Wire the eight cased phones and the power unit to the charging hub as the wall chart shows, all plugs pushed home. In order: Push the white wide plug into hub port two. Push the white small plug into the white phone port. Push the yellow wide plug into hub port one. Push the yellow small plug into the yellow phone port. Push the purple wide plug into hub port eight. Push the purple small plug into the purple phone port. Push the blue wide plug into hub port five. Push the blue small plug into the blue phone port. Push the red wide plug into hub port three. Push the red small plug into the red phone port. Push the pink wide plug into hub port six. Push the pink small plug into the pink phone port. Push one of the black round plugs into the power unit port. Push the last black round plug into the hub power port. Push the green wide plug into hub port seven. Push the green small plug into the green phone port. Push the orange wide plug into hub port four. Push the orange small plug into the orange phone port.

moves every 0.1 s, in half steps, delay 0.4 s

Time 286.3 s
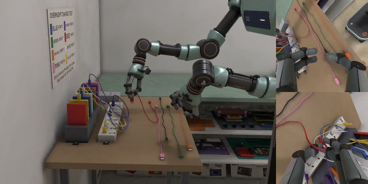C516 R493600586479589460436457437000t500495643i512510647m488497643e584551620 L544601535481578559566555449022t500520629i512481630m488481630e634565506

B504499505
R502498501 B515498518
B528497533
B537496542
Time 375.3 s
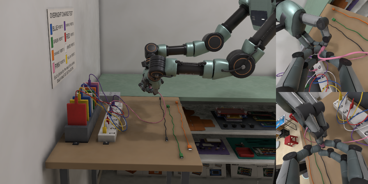C516 R516599600499570429412534534000t500489629i512513632m488498628e596545644 L514594595489560579556569454000t500506644i512490647m488501644e600553541

Rt500502499i500497499m500499500 Lm500516490
Rt500499500i500501500m500501500
Rt500498500i500502500m500502500
Rt500496500i500503500m500504500
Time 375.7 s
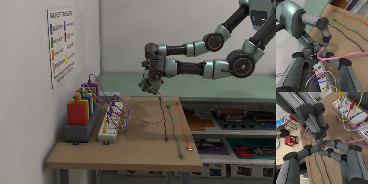C516 R516599600499570429412534534000t500489629i512513632m488498628e596545644 L514594595489560579556569455000t500506644i512490647m488503643e600553541

Rt500495500i500504500m500505500 Lt500478487i500523489m500512493
Rt500491500i500509499m500517501 Lt500483491i500518492m500508496
Rt500494500i500507499m500517502 Lt500488494i500514494m500504498
Rt500497500i500502499m500514502
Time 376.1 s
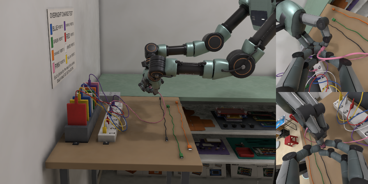C516 R516599600499570429412534534002t500488629i512515632m488499628e596545644 L514594596489560579556569455000t500505644i512490647m488503643e600553541

Ri500498499 Lt500488494
hold
hold
hold
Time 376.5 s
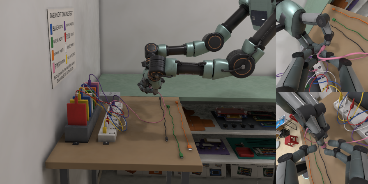C516 R516599600499570429412534534021t500480630i512522631m488514630e596545644 L514594596489560579556569455000t500506644i512489647m488501644e600553541

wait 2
L502498501
R504498501
R505500510
R505502519
R507504531
R510506536
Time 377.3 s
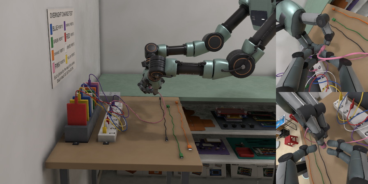C516 R516599600499570429412534534022t500480630i512520631m488519630e596545644 L514595596489560579556569455000t500506644i512489647m488501644e600553541

R507506533
R506504524
R504500512
R503498503
